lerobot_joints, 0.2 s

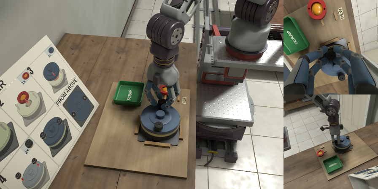R joints 37 30 105 0 46 -106, 735 -320 91, 0 1 -100, 35 94 0, 13, tips 19 -14 146, 18 15 147, -18 15 147, -18 -15 146. Torso joints 351. Base. Camera 1399 -283 720, -73 -11 -67, -15 99 0
{"j1.pos": 36.5, "j2.pos": 29.8, "j3.pos": 105.1, "j4.pos": 0.2, "j5.pos": 45.6, "j6.pos": -106.3, "grip.pos": 10, "thumb_x.pos": 18.8, "thumb_y.pos": -14.4, "thumb_z.pos": 146.5, "index_x.pos": 18.4, "index_y.pos": 14.8, "index_z.pos": 146.6, "middle_x.pos": -18.4, "middle_y.pos": 15.2, "middle_z.pos": 146.8, "ring_x.pos": -18.4, "ring_y.pos": -14.7, "ring_z.pos": 146.5, "t1.pos": 351.1, "forward.pos": 0.0, "left.pos": 0.0, "turn_left.pos": 0.0}

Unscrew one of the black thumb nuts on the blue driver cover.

{"j1.pos": 36.6, "j2.pos": 29.7, "j3.pos": 105.2, "j4.pos": 0.5, "j5.pos": 45.4, "j6.pos": -75.7, "grip.pos": 11, "thumb_x.pos": 18.7, "thumb_y.pos": -14.4, "thumb_z.pos": 147.2, "index_x.pos": 18.4, "index_y.pos": 14.2, "index_z.pos": 147.0, "middle_x.pos": -18.4, "middle_y.pos": 14.5, "middle_z.pos": 146.6, "ring_x.pos": -18.4, "ring_y.pos": -14.7, "ring_z.pos": 147.1, "t1.pos": 351.1, "forward.pos": 0.0, "left.pos": 0.0, "turn_left.pos": 0.0}
